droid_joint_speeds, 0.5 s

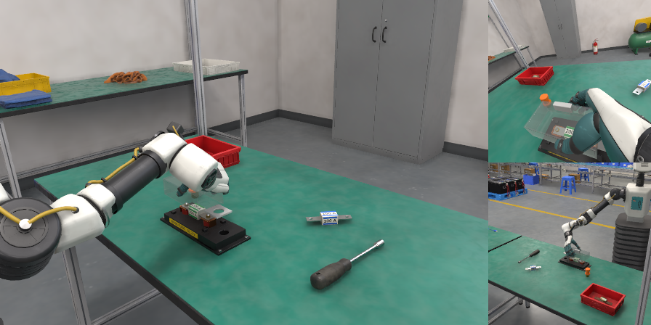R joints 13 45 92 77 -52 25, 541 -364 110, 18 72 -67, 97 -25 0, 69, tips 15 4 124, 21 87 126, 4 88 125, -13 88 122, -28 103 103. Torso joints 351. Base. Camera -160 -979 513, 78 52 -35, 54 -84 -4

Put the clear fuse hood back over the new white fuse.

[0.00, -0.04, -0.09, 0.03, 0.02, -0.11, 0.44, 0.000, 0.000, 0.000, 0.000, 0.000, 0.000, 0.000, 0.000, 0.000, 0.000, 0.000, 0.000, 0.000, 0.000, 0.000, 0.000, 0.000, 0.000, 0.000]
